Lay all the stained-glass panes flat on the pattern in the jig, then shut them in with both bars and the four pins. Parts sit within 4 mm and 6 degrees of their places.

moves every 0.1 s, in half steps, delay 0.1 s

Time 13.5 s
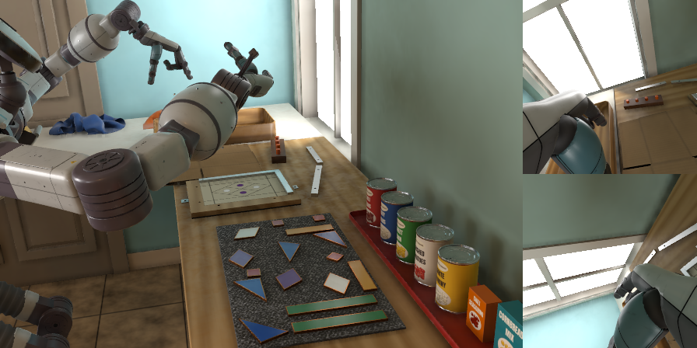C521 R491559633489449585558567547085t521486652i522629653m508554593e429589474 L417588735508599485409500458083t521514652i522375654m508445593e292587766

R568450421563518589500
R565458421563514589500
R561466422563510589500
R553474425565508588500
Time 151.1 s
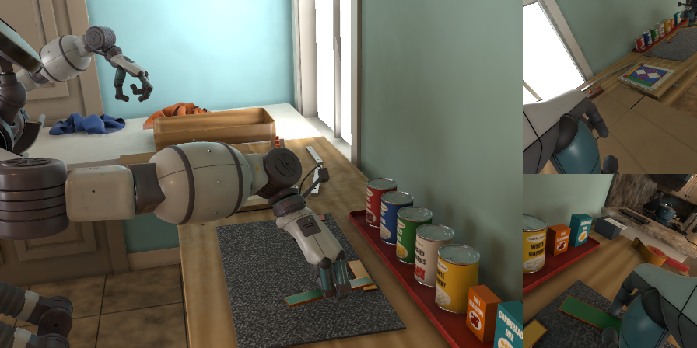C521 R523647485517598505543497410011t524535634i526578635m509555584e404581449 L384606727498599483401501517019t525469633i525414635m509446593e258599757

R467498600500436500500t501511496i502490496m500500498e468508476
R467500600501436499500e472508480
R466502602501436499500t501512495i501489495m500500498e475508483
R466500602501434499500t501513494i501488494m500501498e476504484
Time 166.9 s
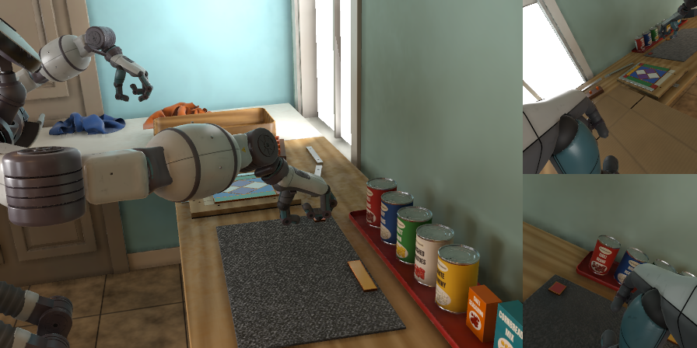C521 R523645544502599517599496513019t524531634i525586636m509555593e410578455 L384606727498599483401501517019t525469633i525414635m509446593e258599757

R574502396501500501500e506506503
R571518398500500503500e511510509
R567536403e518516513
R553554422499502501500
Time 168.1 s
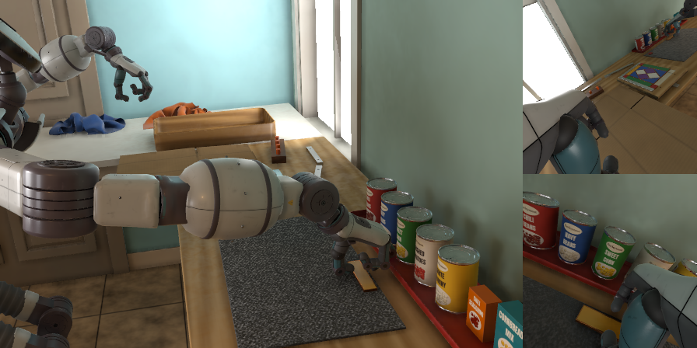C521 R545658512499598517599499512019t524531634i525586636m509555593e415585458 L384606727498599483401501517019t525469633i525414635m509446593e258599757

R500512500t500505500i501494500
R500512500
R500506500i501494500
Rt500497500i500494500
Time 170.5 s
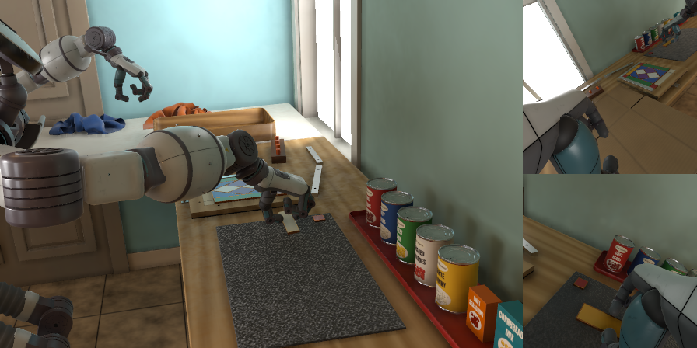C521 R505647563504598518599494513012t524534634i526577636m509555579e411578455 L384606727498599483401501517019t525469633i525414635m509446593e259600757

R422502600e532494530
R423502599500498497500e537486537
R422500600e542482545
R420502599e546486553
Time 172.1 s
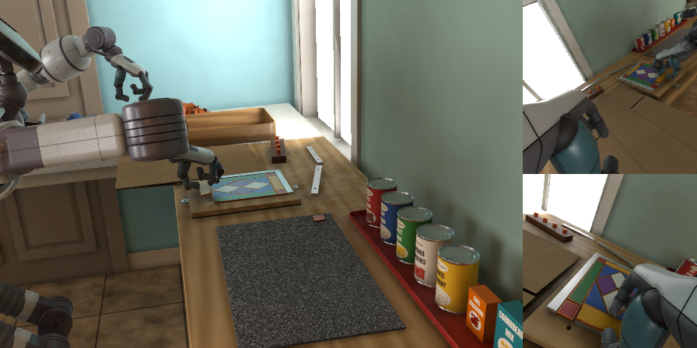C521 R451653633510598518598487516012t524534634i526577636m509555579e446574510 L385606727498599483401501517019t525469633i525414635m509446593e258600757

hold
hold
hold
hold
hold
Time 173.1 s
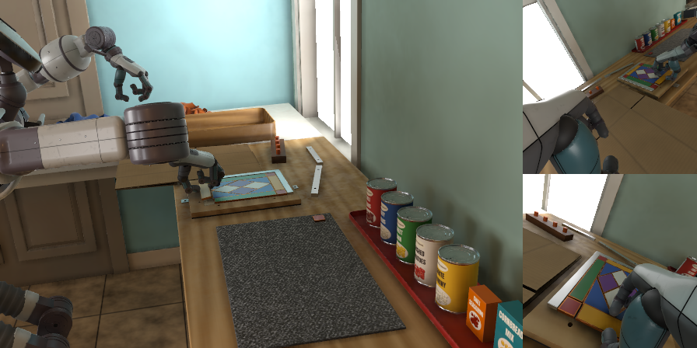C521 R451655633511598519598486516012t524534634i526577636m509556578e446575510 L384606727498599483401501517019t525469633i525414635m509446593e258600757

R504502504
R503500503
hold
hold
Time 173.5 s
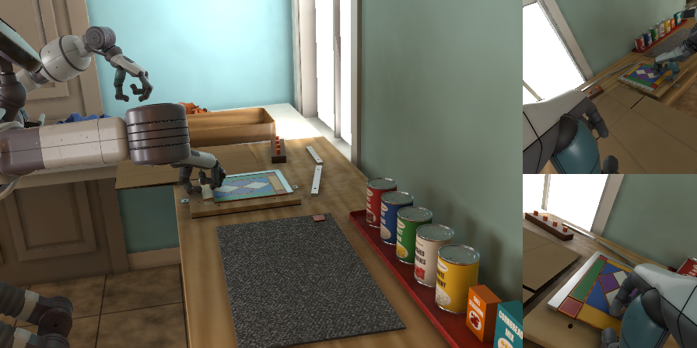C521 R452656633511598519598486516012t524534634i526577636m509556578e446576511 L384606727498599483401501517019t525469633i525414635m509446593e258600757

hold
Rt500507497i501494497 L500492500
R500502500t500499500i500499500 L503482497
Ri500501500 L513468487
L527460473500498500500
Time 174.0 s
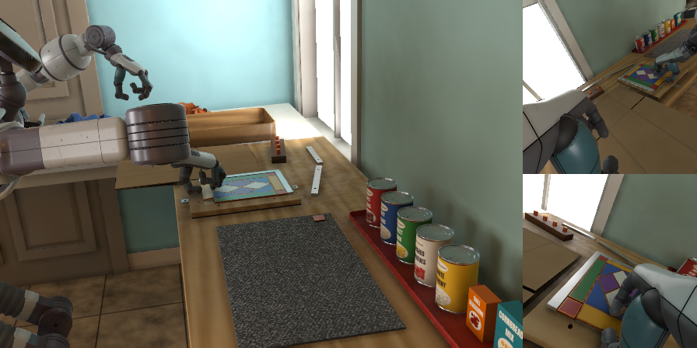C521 R452656633511598519598486516012t524534634i526577636m509556578e446576511 L385604727498599483401501517019t525469633i525414635m509446593e261598758

Rt500498500i500502500 L554468449500496500500
Rt500496499i499506499m500499506 L577484427500494500500
R501494499t500495500i499508499m500498509 L589496411500494500500
R503482497t500497499i499506499m500498509 L592502408501494499500
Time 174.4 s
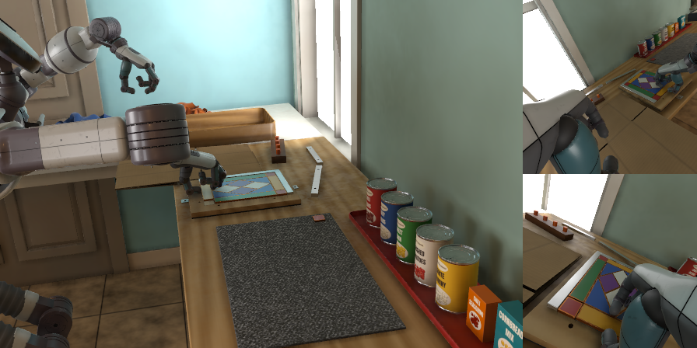C521 R452656633511598519598486516017t524531634i526581636m509555581e446576510 L397598715498598483401501514019t525469633i525414635m509446593e278590764

R506460486t500501500m500500507e487470479 L594502407500494497500
R511440469500498500500m500500506e476460456 L594500407500494497500
R524422439500494503500e458458409 L592498406499494499500e624452503
R537416410499490504500e435464372 L592500406499494499500
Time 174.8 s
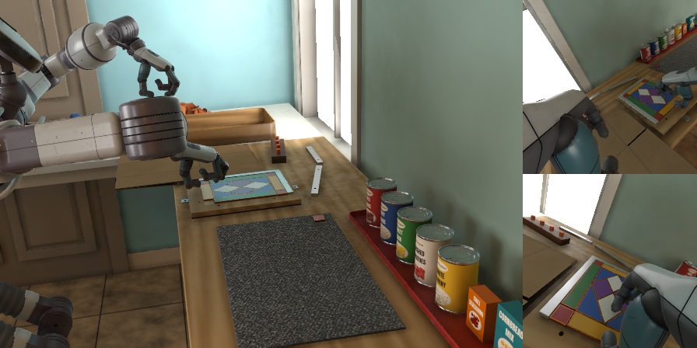C521 R454647629511598519598486517019t524531634i525586635m509554591e441569500 L417598696499598483400501510019t525469633i525414635m509446593e304582767

R544408391500490503500e419470353 L594496404500492497500
R540418381501490504500e407488355 L594504404501492499500
R536432380500488506500e402502364 L597500407501494499500
R529450381499488504500e402518375 L595502408500494497500
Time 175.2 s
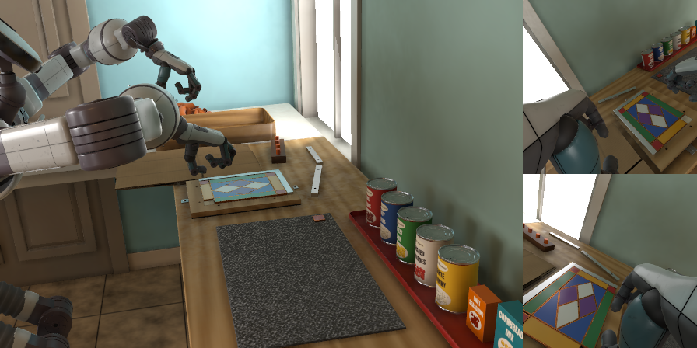C521 R462628606507598519596488524019t524531634i525586635m509554592e422565470 L437598675500598483400501505019t525469633i525414635m509446593e332571762

R519464380499490504500e404546386 L595512408500494497500
R510470377499490504500e401558395 L595524408500492497500
R501474376499488504500e396552406 L595544408501492499500
R489474376499488504500e393552418 L594558407501494499500
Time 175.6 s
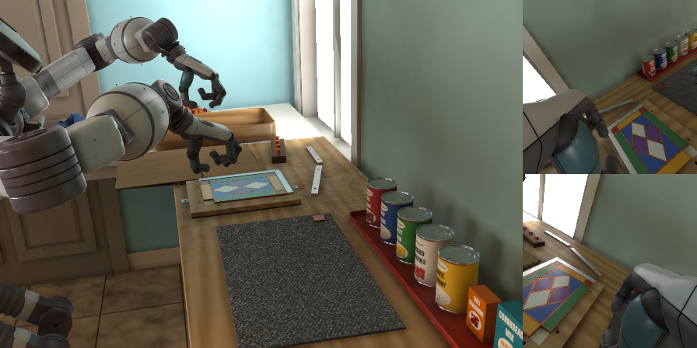C521 R465621580502598518594492532019t524531634i525586635m509554592e401575448 L457601656501598482400501500019t525469633i525414635m509446593e359565752

R478472375499490504500e389556425 L592566408500494497500
R468472374499490504500 L594568410500494497500
R458472373499488504500 L594568410500494497500
R451472371499488504500 L595568408500492497500e604522414
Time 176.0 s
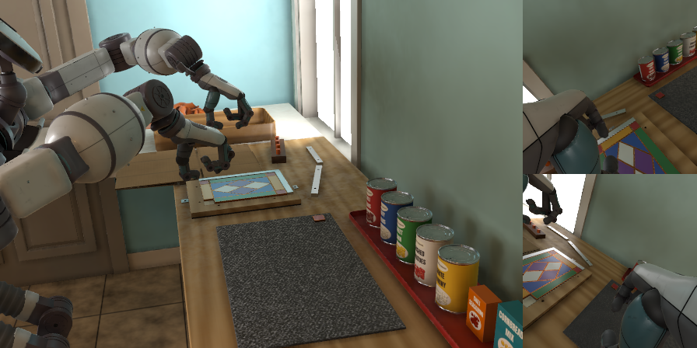C521 R459615554499598518592494540019t524531634i525586635m509554592e376587433 L476614636501598483400501496019t525469633i525414635m509446593e383568736

R443472371497490506500e431528476 L595568408500492497500e598522408
R438472372497490506500 L595568408500494497500e592526403
R437476380499490504500 L595568411500494497500e585536401
R441478395499490504500e398532485 L595568408500492497500e581538394
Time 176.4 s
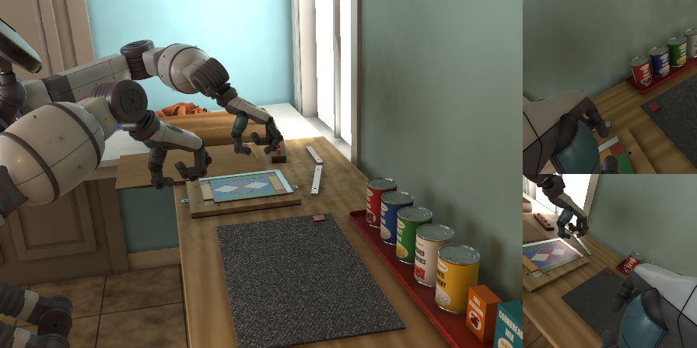C521 R447610527495598517588497547019t524531634i525586635m509554592e350598426 L496628617502598482400500492019t525469633i525414635m509446593e403574716

R459484431e434508493 L595566408500492497500e575536386
R479494462499496504500e466502497 L594570410500494497500e568540381
R494498486 L594568413500494497500e560544379
L591570416500494497500e549550381
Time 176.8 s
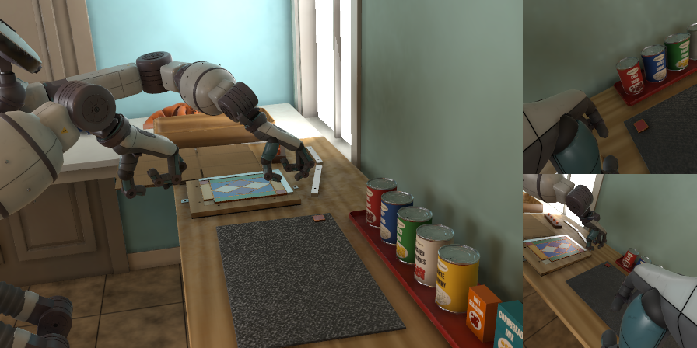C521 R439607514493598516586498551019t524531634i525586635m509554592e340600425 L516642597502598482401500487019t525469633i525414635m509446593e417582690

L572566434500494497500e536546400
L551562455e523542427
L528544480
L510528496
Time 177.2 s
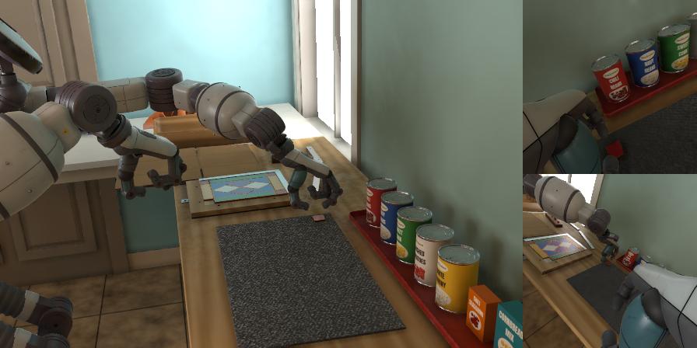C521 R439607513492598516586499551019t524531634i525586635m509554592e341600425 L529655584502598482401500484019t525469633i525414635m509446593e423590673

L503512503500498497500
hold
hold
hold
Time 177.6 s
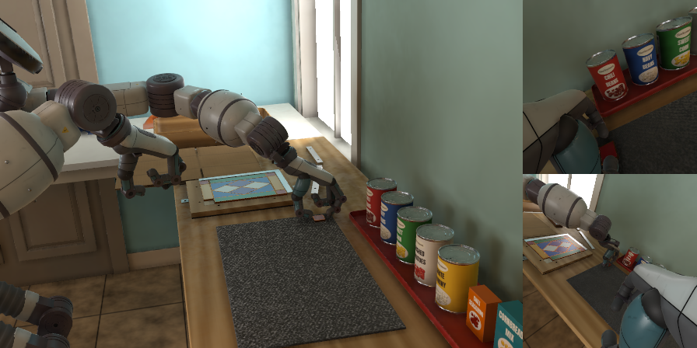C521 R439607514492598516586499551019t524531634i525586635m509554592e341600426 L530658584504598482401501483019t525469633i525414635m509446593e423591673

L500508503i500502500
L500514506t500496500i501505500
hold
L500504500i501505500
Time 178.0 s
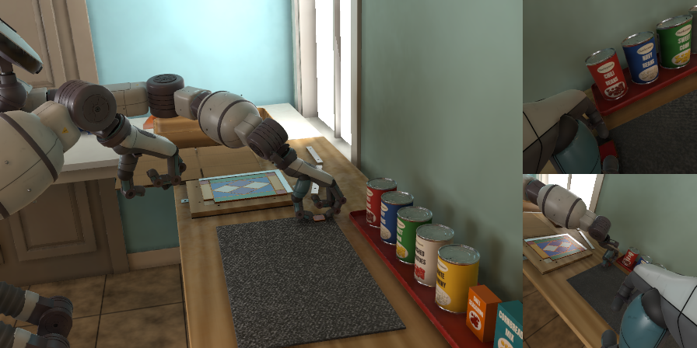C521 R439607514492598516586499551019t524531634i525586635m509554592e341600426 L530659584504598483401501483016t525467633i526417635m509446593e423592674

Lt499498500i500505500
L500502500t499498500i500505500
Lt499500500i500502500
Lt501498498i501503498m500500499
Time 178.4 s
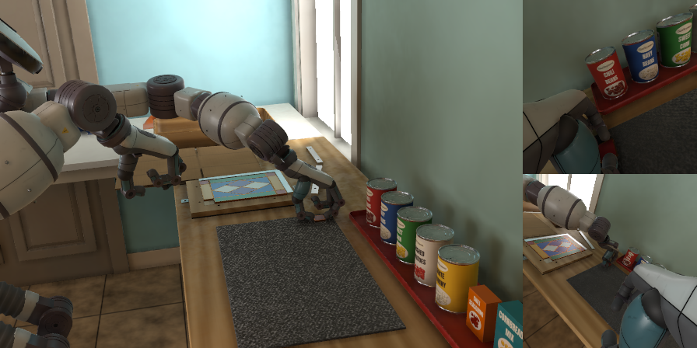C521 R439607514492598516586499551019t524531634i525586635m509554592e341600425 L530659584504598483401501483011t524465634i526422636m509446593e423592674

Lt501493496i501507496m500501496
L500500500t502489496i502510495
L500492500t501490496m500500496
L497480500t501488496i502512495m500500496
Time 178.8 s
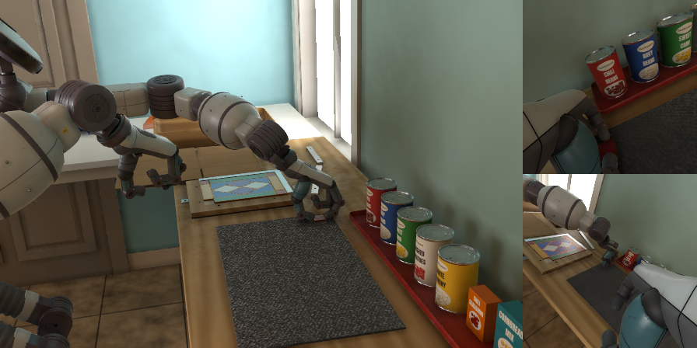C521 R439607514492598516586499551019t524531634i525586635m509554592e341600426 L530660584504598483401501483011t525465633i526422635m509446589e423592674

L486462506500500497500t501488495i502512495m500500496
L466450514m500500496e490462538
L435454528500498497500e480454565
L402470538501498496500m500500496
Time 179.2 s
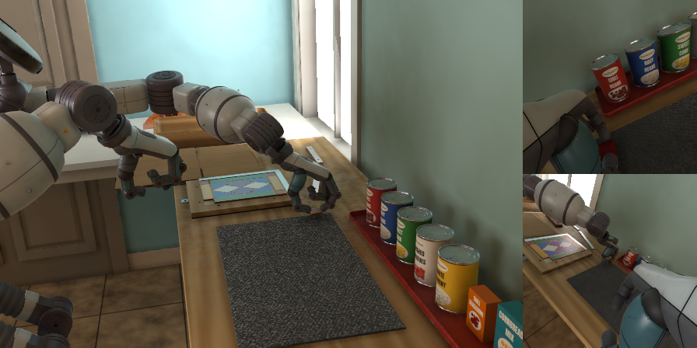C521 R439607513492598516586499551019t524531634i525586635m509554592e341600425 L525651586506598483401503483011t525465634i526422635m509446584e421585682

L382488546
L377498549500500497500m500500496e457482599
L374502549500500497500e454484593
L373502548503500497500m500499498e453486586
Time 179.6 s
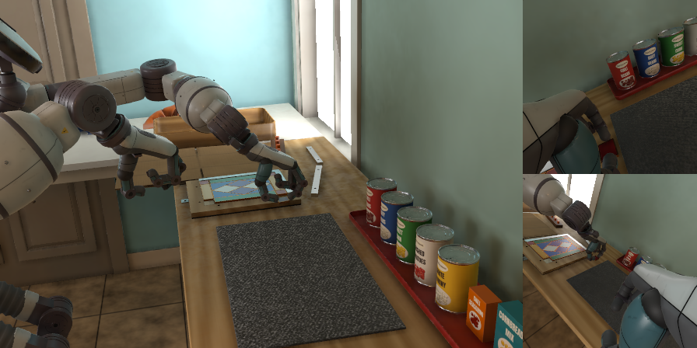C521 R439607514492598516586499551019t524531634i525586635m509554592e341600425 L501649596510598483402507482011t525465634i527422635m509446580e412582703

L373502548503498497500e452492582
L374500549501498499500e452496573
L374502549501498499500e449496573
L380504546501500499500e450492563
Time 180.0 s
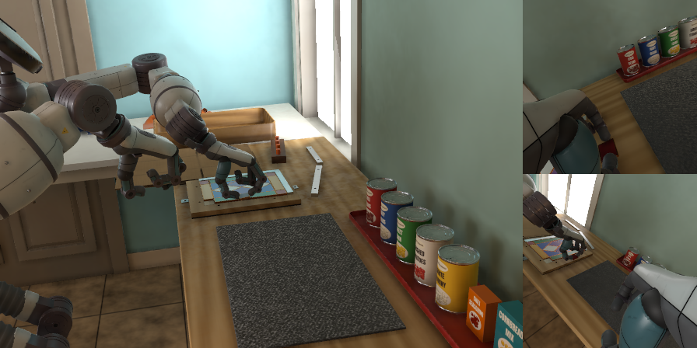C521 R439607514492598516586499551019t524531634i525586635m509554592e341600425 L475649606514598484402511481011t525465634i527422635m509445579e401581719

L399508538501500499500
L426514528
L459520515
L486522506
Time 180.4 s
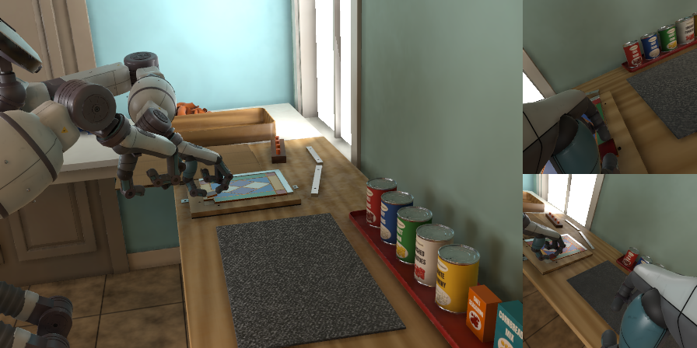C521 R439607514492598516586499551019t524531634i525586635m509554592e341600425 L455651613517597484403513481011t525465634i527422635m509445579e394582728

L499516501501500501500
hold
hold
hold
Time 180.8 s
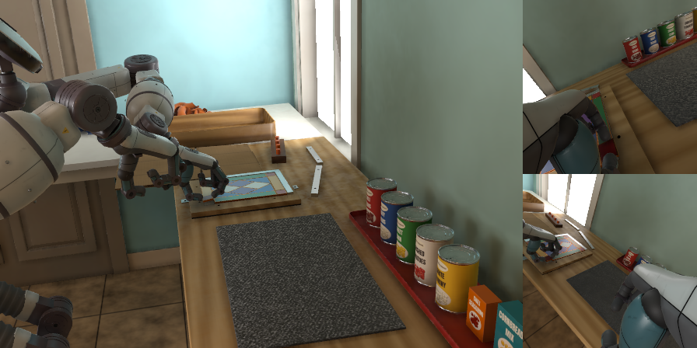C521 R439607514492598516586499551019t524531634i525586635m509554592e341600425 L455653613516598485403513481011t525465634i527422635m509445579e394583728

L500504500
L501510499503500500500
L503512500e506502494
L503510500501502499500e501500499
